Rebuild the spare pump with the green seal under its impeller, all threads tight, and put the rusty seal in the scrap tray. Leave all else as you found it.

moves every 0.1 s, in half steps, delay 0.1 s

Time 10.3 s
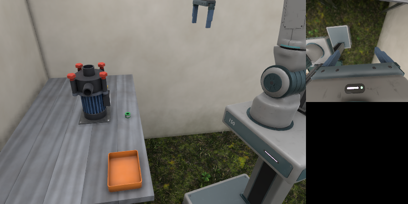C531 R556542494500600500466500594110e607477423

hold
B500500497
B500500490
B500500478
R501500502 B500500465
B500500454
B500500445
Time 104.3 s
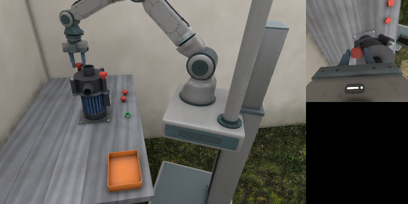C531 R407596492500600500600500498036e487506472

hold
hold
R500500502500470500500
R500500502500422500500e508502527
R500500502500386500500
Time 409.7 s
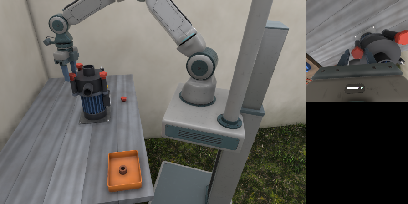C531 R408596459500600500503500600047e489504472

R500500500498380500500
R500500500498380500500
R500500500500380500500
R500500500500380502500
R500500500500378500500e498522537
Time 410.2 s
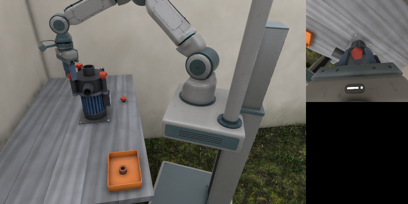C531 R408596460500600500415500553047e489508481

R500500500500378500500
R498500500500380500500
R500500500500380502500
R500500500500380502500e498528535
R500498500500378500500
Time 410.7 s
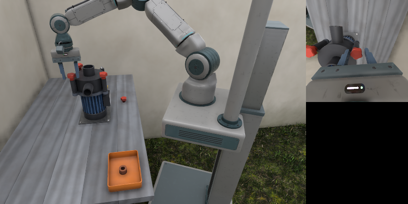C531 R408596459500600500412500452047e488514489

R500500500500378500500
R500500500500380500500
R500500500500380500500
R500500502500380500500e494534528
R500500500498400500500
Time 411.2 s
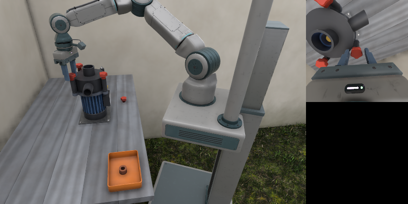C531 R408596460500600501498501400047e487522496

R500500500498444500500
R500498500500482500480
hold
hold
hold
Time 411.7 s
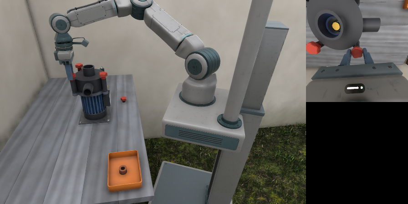C531 R408596460500600500523500403036e486524498

R500500500500522500500
R500500500500568500500
R502500498500606500500
R502500498500622500500e504470474
R502500498500624498500
R502500498500624498500
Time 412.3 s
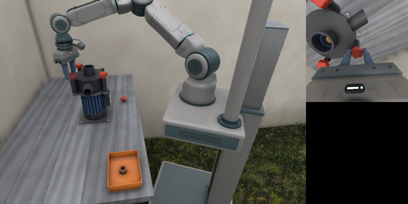C531 R408596460500600500453500412036e488518493

R501502496500624498500
R501502496500624498500e501476469
R501502496500626498500
R499502494500626498500
R499502494500626498500
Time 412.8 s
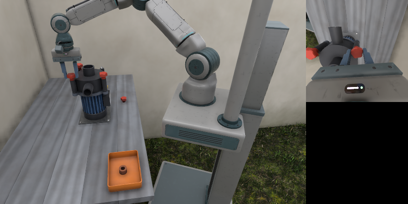C531 R408596460500600500400500501036e489511485

R499502494500624498500e499482467
R497502495500624498500
R497502495500624498500
R497502495498626498500
R497504495498626498500
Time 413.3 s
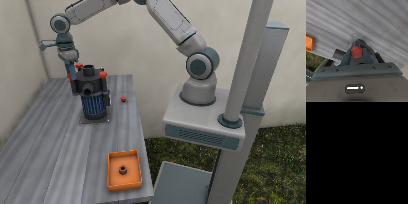C531 R409596460500600501454499589036e489505475

R495504495498624498500e497492468
R495504497498624500500
R495504497498624500500
R495504497498626500500
R496504499498626500500
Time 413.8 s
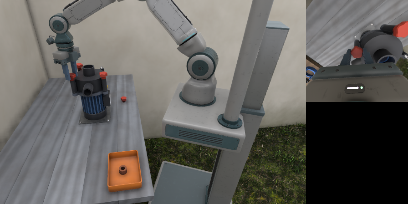C531 R409596460500600501557500582036e489503466

R496504501498626500500e498496474
R498504500500624500500
R498504500500624500500
R498504502500626500500
R500504502500626500500
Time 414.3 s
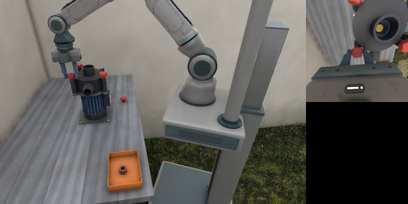C531 R408596459500600500599500488036e488501458

R500504502502626500500
R502504502502624500500e496500472
R502504502502616500500
R502504502502598500500
R504504499502578500500
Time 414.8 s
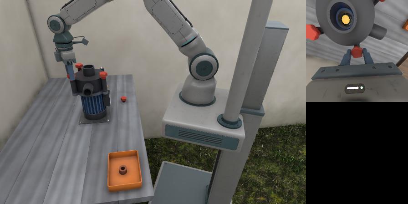C531 R408596460500600500539500408036e488501451

R504506499502560498500
R504506499502544498500e496504472
hold
hold
R502506500500502500500
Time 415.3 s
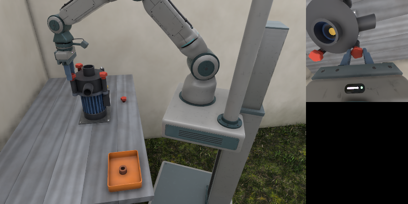C531 R408596460500600500503500400036e487502447

hold
hold
R502506500500508498500
R502506500500514498500e496504482
R502506500500520498500
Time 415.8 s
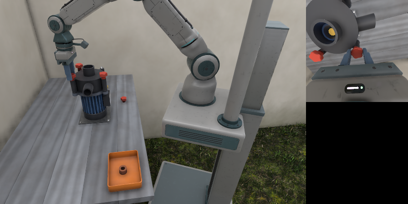C531 R408596460500600500500500400036e487502446

R502506498502520500500e497506476
hold
hold
R502504498500504498500
hold
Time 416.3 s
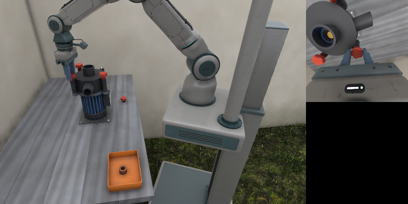C531 R408596460500600500491500400036e487502443

hold
R502504498500504500518
hold
hold
hold
R500488502
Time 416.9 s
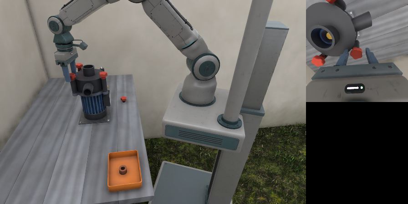C531 R408596459500600500489500401054e487502443

R500466500
R506446507500488500500
R516438517500470500500
R538446539500448498500
R562458564500428498500
